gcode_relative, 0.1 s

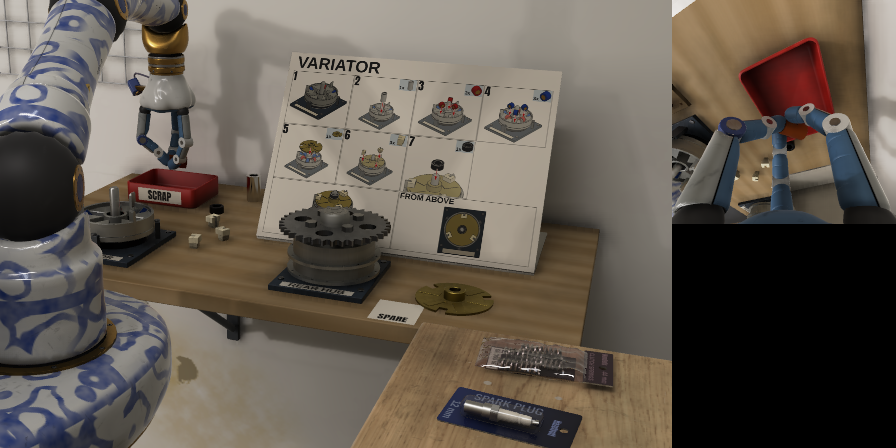R 595 329 71, 0 -1 -100, 80 -60 0, 7, tips 0 -5 140, 14 2 144, -15 2 144. Base. Camera -496 -750 473, 79 53 -32, 57 -82 3

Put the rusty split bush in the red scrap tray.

G91 G1 X0.4 Y1.1 Z-3.5 A0.1 B0.1 C-0.4 S23.5
